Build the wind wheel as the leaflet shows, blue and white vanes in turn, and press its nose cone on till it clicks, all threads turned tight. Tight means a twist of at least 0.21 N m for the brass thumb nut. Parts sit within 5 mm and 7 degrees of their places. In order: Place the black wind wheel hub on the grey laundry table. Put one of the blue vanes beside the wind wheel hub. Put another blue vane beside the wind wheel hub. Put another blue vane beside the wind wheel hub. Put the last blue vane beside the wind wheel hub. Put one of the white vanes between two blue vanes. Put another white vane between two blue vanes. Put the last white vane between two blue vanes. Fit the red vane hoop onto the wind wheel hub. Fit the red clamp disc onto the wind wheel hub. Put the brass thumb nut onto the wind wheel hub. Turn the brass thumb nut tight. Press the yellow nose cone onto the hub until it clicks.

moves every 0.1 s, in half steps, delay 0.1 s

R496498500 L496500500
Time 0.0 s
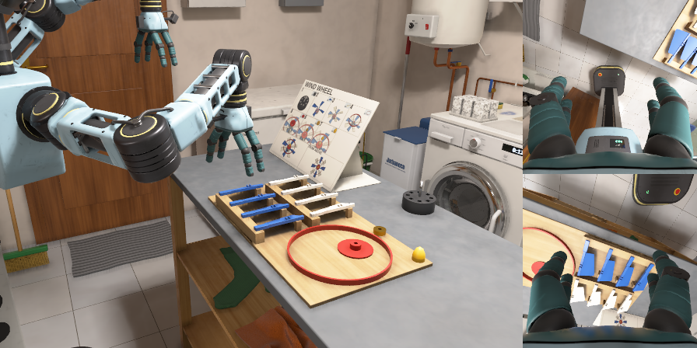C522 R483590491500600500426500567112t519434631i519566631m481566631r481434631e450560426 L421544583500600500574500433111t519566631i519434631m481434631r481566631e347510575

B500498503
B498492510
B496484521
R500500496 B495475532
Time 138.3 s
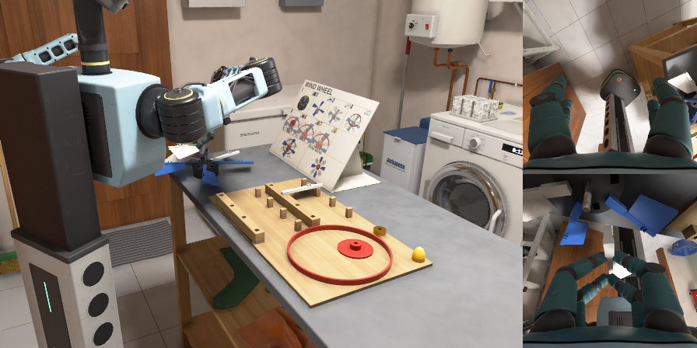C522 R445606579456578456570499429005t518489630i519511631m481502629r481492630e496550532 L360585622500600500600500504111t519566631i519434631m481434631r481566631e303560582

R494536500
R498522498
hold
hold
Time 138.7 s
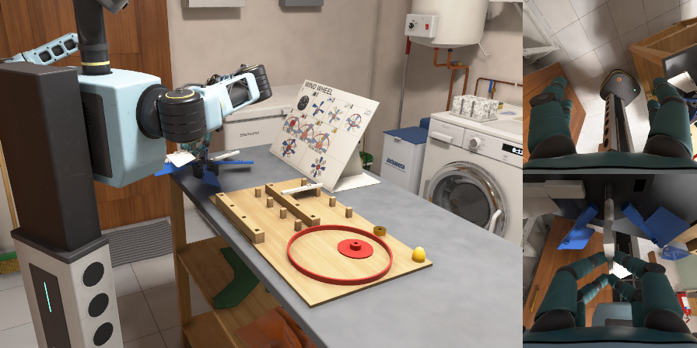C522 R443612580459578453575500434005t518489630i519511631m481502629r481492630e492554536 L361585622500600500600500504111t519566631i519434631m481434631r481566631e303559582

hold
hold
hold
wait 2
R502498496
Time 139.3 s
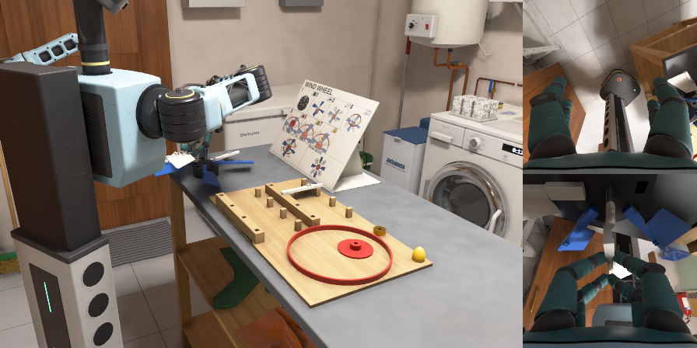C522 R442613580459578453575500434005t518489630i519511631m481502629r481492630e492554536 L361585622500600500600500504111t519566631i519434631m481434631r481566631e303559582

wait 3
R502502498498502498500
R500506498496504494500
R500510498495504492500
R500512496495504490500
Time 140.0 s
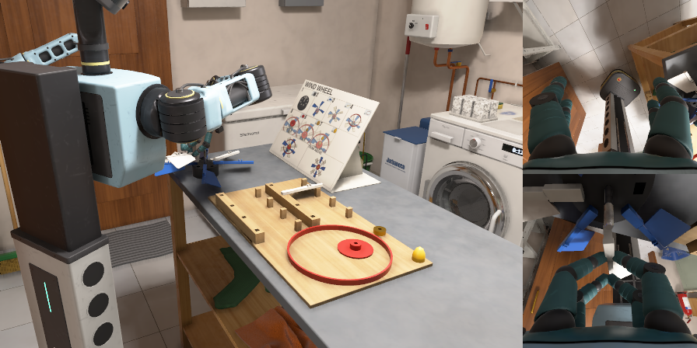C522 R443613580459578453574499433005t518489630i519511631m481502629r481492630e492554536 L361585622500600500600500504111t519566631i519434631m481434631r481566631e303559582

R500514496
R502514496
R502514496500502498500
R502514498
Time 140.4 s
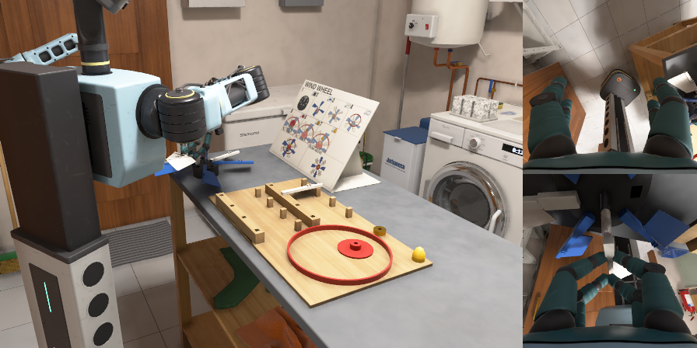C522 R443615580462579452573494432005t518489630i519511631m481502629r481492630e491555537 L361585622500600500600500504111t519566631i519434631m481434631r481566631e303559582

R500514498502502496500
R500514498506500494500
R500516498509500493500
R500518496511500493500t501526485i500460469
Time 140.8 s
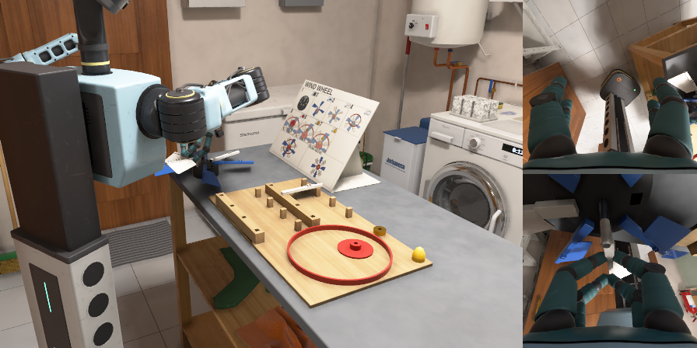C522 R443618580463580453572493431005t518489630i519511631m481502629r481492630e491556537 L361585622500600500600500504111t519566631i519434631m481434631r481566631e303559582

R500524494511500491500
R498526494511500491500
R500528494509500493500
R500524496506500494500
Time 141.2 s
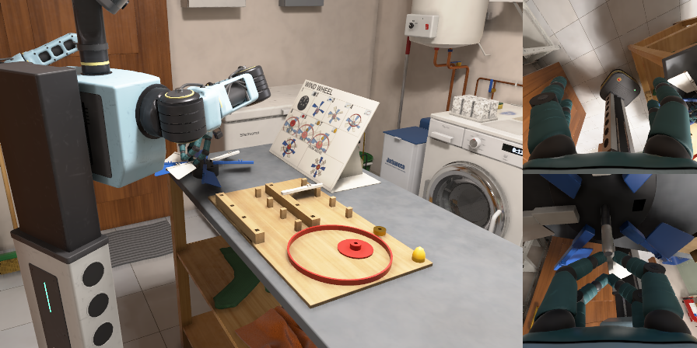C522 R442621580466583457572494431005t518489630i519511631m481502629r481492630e492555536 L361585622500600500600500504111t519566631i519434631m481434631r481566631e303559582

R502516496
hold
R502504498502500498500
hold
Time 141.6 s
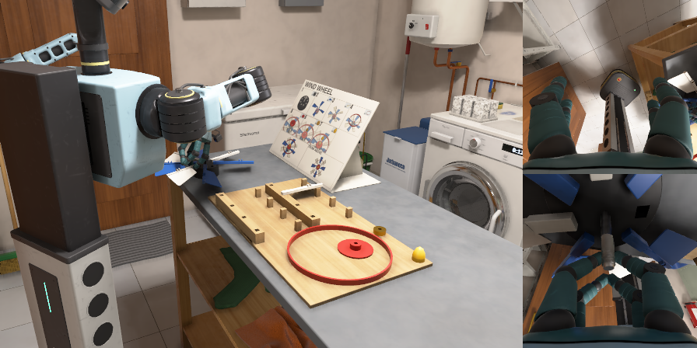C522 R442624580468586459572494431005t518489630i519511631m481502629r481492630e492555536 L361585622500600500600500504111t519566631i519434631m481434631r481566631e303559582

R502500498
hold
Rt501520490i499467479m500474481r500527482
Rt500507497i500488495m500490495r500510495
Rt500499500i500501500m500501500r500499500
Rt500497500i500503500m500503500r500497500
Rt500495500i500505500m500505500r500495500
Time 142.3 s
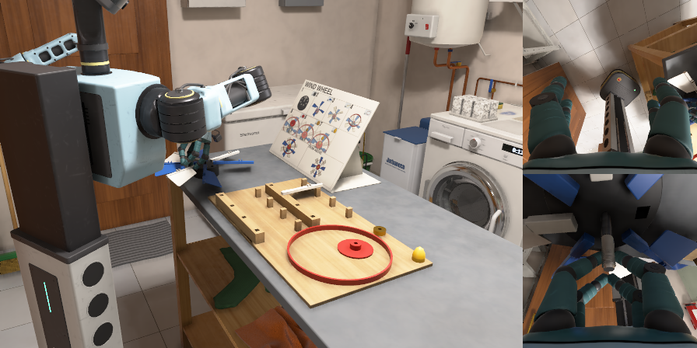C522 R442625580469586460572494431008t518488631i519512631m481503630r481491630e492555536 L361585622500600500600500504111t519566631i519434631m481434631r481566631e303559582

Rt500488500i500512500m500517501r500489501
Rt500488500i500510500m500517501r500489501
Rt500494500i500507500m500514501r500491501
Rm500508500
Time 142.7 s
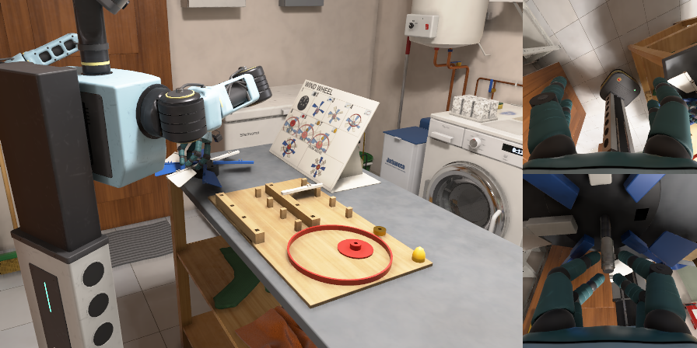C522 R442625580469586460572494431027t518478631i519521631m481515631r481482631e492555536 L361585622500600500600500504111t519566631i519434631m481434631r481566631e303559582

hold
Rt501500501m500502500
Rr500499500
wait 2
R500496498
R500490498
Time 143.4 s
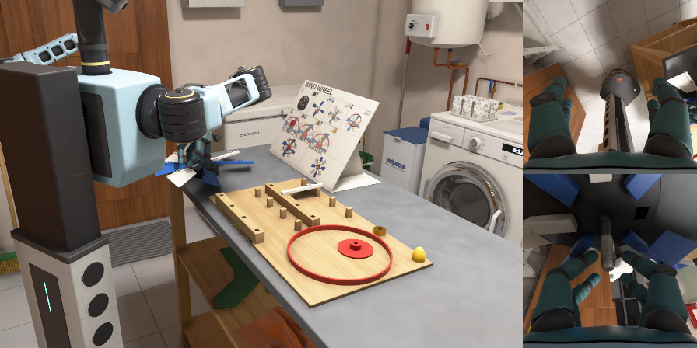C522 R442625580469586460572494431030t519477631i519523631m481523631r481477631e492555536 L361585622500600500600500504111t519566631i519434631m481434631r481566631e303559582

R500480498
R500462496
R502442494
R515426487500502500500e517456481
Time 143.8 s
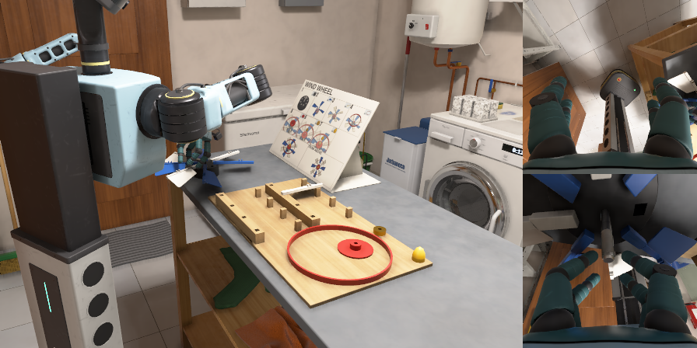C522 R442622580469586460572494431030t519477632i519523631m481523631r481477631e492554536 L361585622500600500600500504111t519566631i519434631m481434631r481566631e303559582

R534418476500504500500
R569426454502510500500
R601442433502514500500
R630462414504518498500
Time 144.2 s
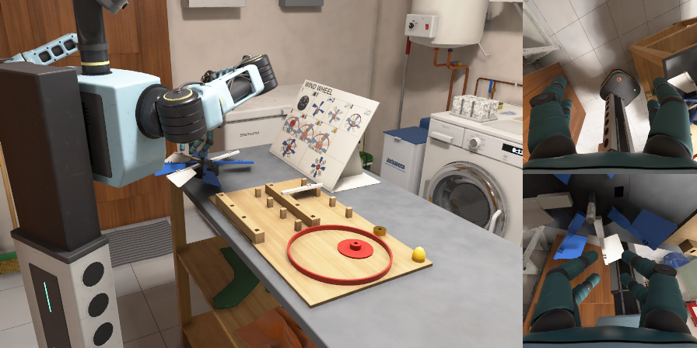C522 R446611577468586461571494430030t519477632i519523631m481523631r481477631e497547531 L361585622500600500600500504111t519566631i519434631m481434631r481566631e303559582

R647476401504518498500e603476371
R655486396504520498500e594484358
R657490392502520498500e580494353
R657490392502520498500e566504350
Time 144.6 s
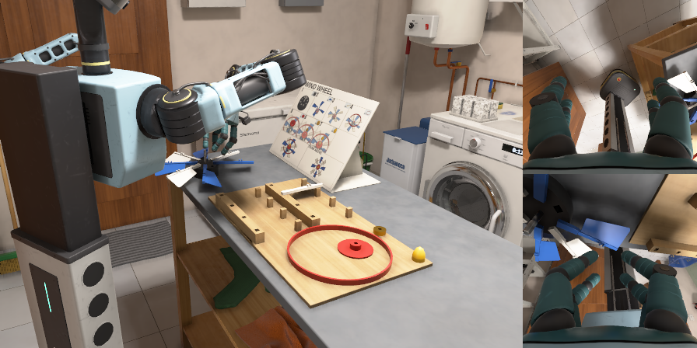C522 R467606564465588467563496423030t519477632i519523631m481523631r481477631e513542512 L361585622500600500600500504111t519566631i519434631m481434631r481566631e303560582

R659488392502520498500e552514351
R659488392502520496500e538520354
R657488392502518496500e523522363
R645496401502518496500e512522383
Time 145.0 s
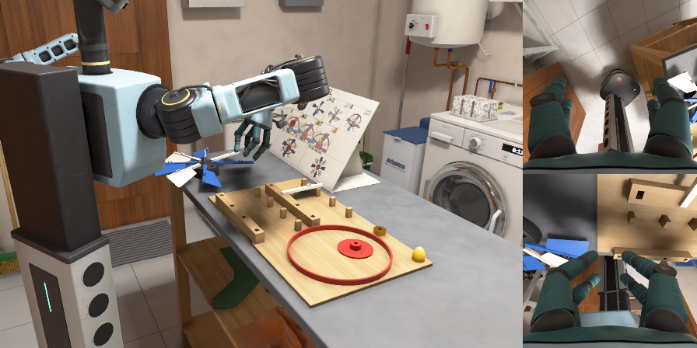C522 R492604549462589473554498416031t519477632i519523631m481523631r481477631e523543488 L361585622500600500600500504111t519566631i519434631m481434631r481566631e303560582

R628506412500516496500e504524404
R595524434
R561542456498506498500
R532548476
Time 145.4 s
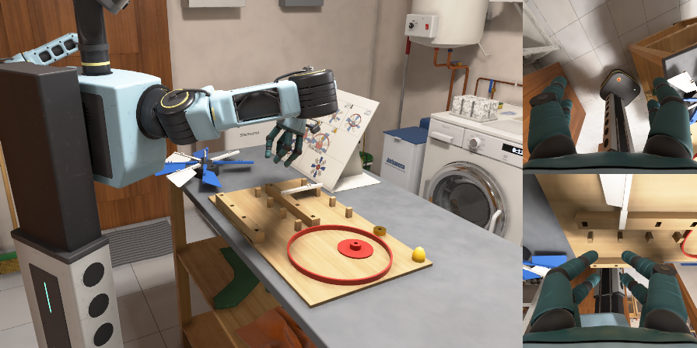C522 R512604535461590479546499411031t519477632i519523631m481523631r481477631e524547471 L361584621500600500600500504111t519566631i519434631m481434631r481566631e303560582

R515544487
R504530494
hold
hold
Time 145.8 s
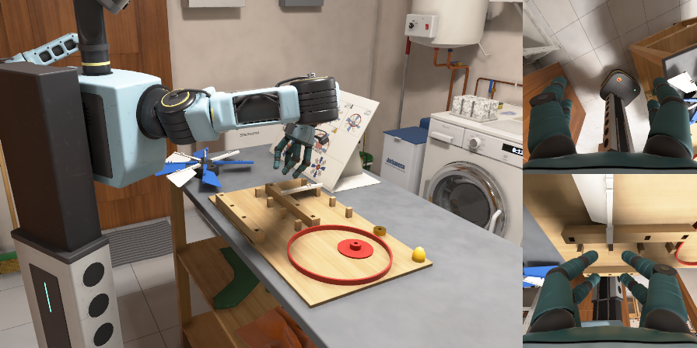C522 R516611532461590478545498411031t519477632i519523631m481523631r481477631e525549470 L361585622500600500600500504111t519566631i519434631m481434631r481566631e303560582

R500502498
hold
hold
hold
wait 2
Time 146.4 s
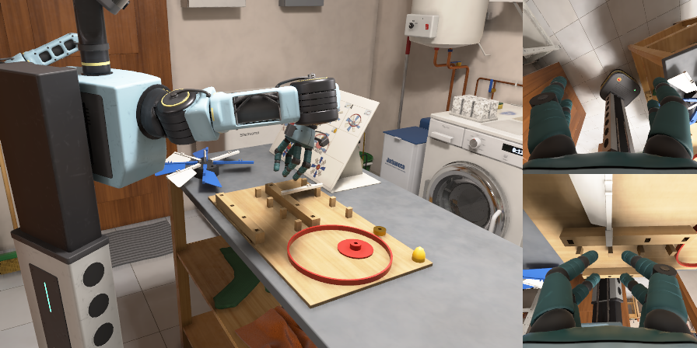C522 R516612532462590478545497411031t519477632i519523631m481523631r481477631e525550470 L361585622500600500600500504111t519566631i519434631m481434631r481566631e303560582

hold
R498500500
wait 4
R498506496t500506500i500495500m500495500r500505500
R498516496500502500500
R498534496t500506499i500495500r500505500
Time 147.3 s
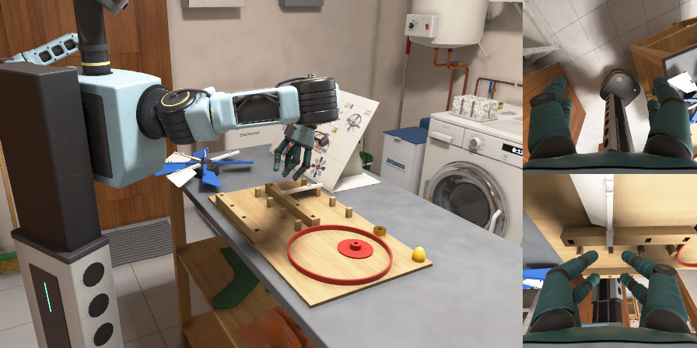C522 R516612532462590478545497411029t519478632i519523631m481522631r481478631e525550470 L361585622500600500600500504111t519566631i519434631m481434631r481566631e303560582

R498548496500502498500t500506499i500495500m500495500r500505500
R498556496t500506500i500495500m500496500r500505500
R498554498i500495500m500496500r500505500
R498542498t500505500i500495500m500495500r500505500
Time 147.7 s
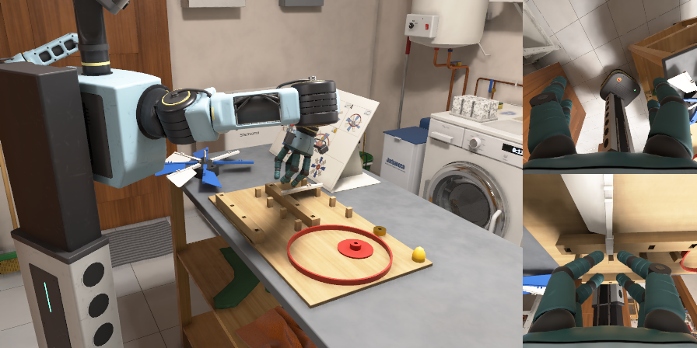C522 R516619532462590478544497410015t519486631i519517631m481516631r481484631e525551470 L361585622500600500600500504111t519566631i519434631m481434631r481566631e303560582

R500528498t499505500i500495500r500505500
Rt499501500i500495500m500496500r500505500
R500508498i500499500m500495500r500505500
Rt500500499i500499499r500505500
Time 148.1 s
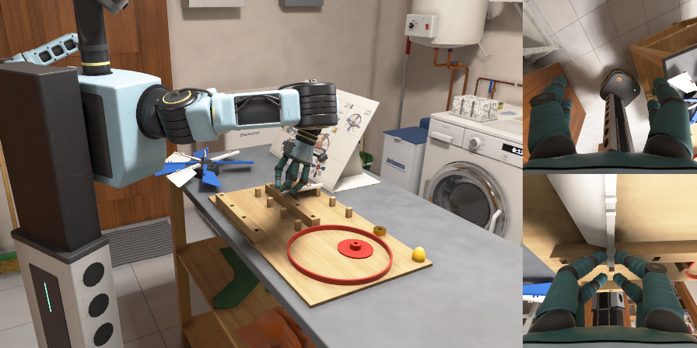C522 R516624532462590478544497410009t518489632i519514632m481512631r481489631e525553471 L361585622500600500600500504111t519566631i519434631m481434631r481566631e303560582

Rm500495500r500505500
Rm500495500
Rt500506498i500490497m500493497r500507497
Rt500516492i500474487m500478487r500523486
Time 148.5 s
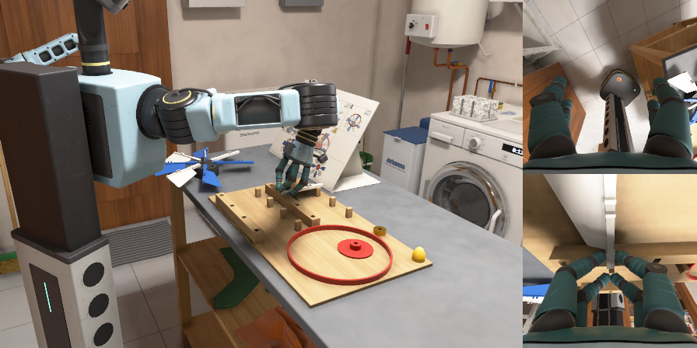C522 R516625532462590478544497410010t518488631i519514632m481508631r481494632e525553471 L361585622500600500600500504111t519566631i519434631m481434631r481566631e303560582

Rt500525485i500462475m500467474r500535473
Rt500528482i500460470m500464470r500537468
Rt500526483m500465471r500536469
Rt500525485
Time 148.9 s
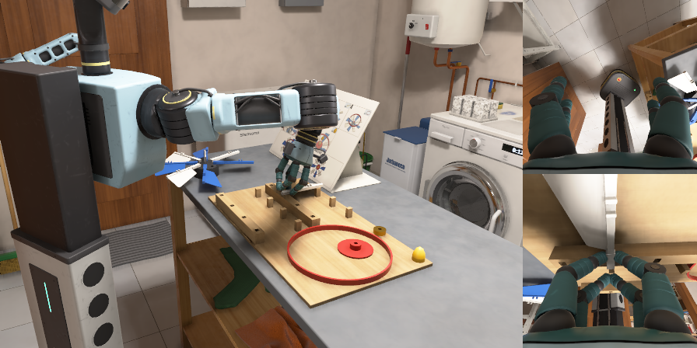C522 R516625532462590478544497410005t518491630i519512631m481505630r481496630e525553471 L361585622500600500600500504111t519566631i519434631m481434631r481566631e303560582

Rr500536470
hold
R500494498
R500488498
R498474498
R498458498
R496436500
